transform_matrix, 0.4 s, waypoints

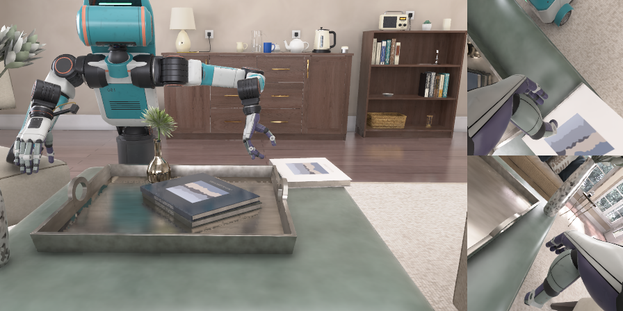R 575 -131 577, 0 0 -100, 100 0 0, 93, tips 15 -10 122, 21 103 119, 4 105 123, -13 105 119, -28 102 98. L 299 534 558, 9 72 -69, -9 70 71, 46, tips 15 -18 122, 21 -81 123, 4 -77 123, -13 -78 120, -29 -100 99. Camera 1733 436 912, -97 -1 -26, -1 100 0
right matrix: -0.004 1.000 -0.003 0.575 1.000 0.004 -0.002 -0.131 -0.002 -0.003 -1.000 0.577; gripper: 0.093; thumb: 0.015 -0.010 0.122; index: 0.021 0.103 0.119; middle: 0.004 0.105 0.123; ring: -0.013 0.105 0.119; little: -0.028 0.102 0.098
left matrix: -0.992 -0.086 0.092 0.299 0.006 0.697 0.717 0.534 -0.125 0.712 -0.691 0.558; gripper: 0.046; thumb: 0.015 -0.018 0.122; index: 0.021 -0.081 0.123; middle: 0.004 -0.077 0.123; ring: -0.013 -0.078 0.120; little: -0.029 -0.100 0.099

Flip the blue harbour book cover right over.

right matrix: -0.005 1.000 -0.004 0.575 1.000 0.005 -0.001 -0.131 0.000 -0.004 -1.000 0.576
left matrix: -0.949 -0.312 0.046 0.321 -0.221 0.759 0.612 0.520 -0.226 0.571 -0.789 0.588; gripper: 0.044; index: 0.021 -0.077 0.123; ring: -0.013 -0.078 0.119; little: -0.028 -0.094 0.102
